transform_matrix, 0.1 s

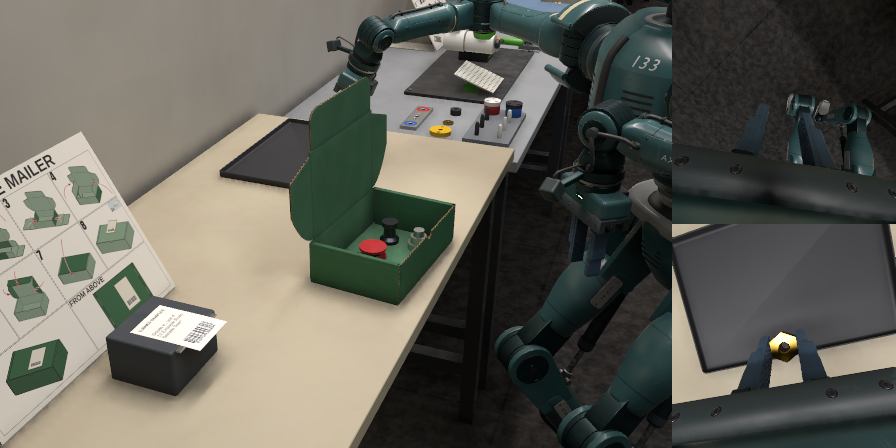R 477 -494 111, 31 -24 -92, -64 -76 -2, 27. L 333 276 143, 1 0 -100, -1 -100 0, 34. Base. Camera 973 1184 752, -25 -85 -46, -96 28 -1
right matrix: 0.700 -0.644 0.309 0.477 -0.598 -0.765 -0.239 -0.494 0.390 -0.018 -0.921 0.111; gripper: 0.027
left matrix: 1.000 -0.009 0.013 0.333 -0.009 -1.000 0.005 0.276 0.013 -0.005 -1.000 0.143; gripper: 0.034
base: 0.000 0.000 0.000

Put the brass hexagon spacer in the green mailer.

right matrix: 0.697 -0.651 0.302 0.449 -0.608 -0.759 -0.234 -0.432 0.381 -0.020 -0.924 0.117; gripper: 0.010
left matrix: 1.000 -0.009 0.014 0.333 -0.009 -1.000 0.004 0.276 0.014 -0.005 -1.000 0.143
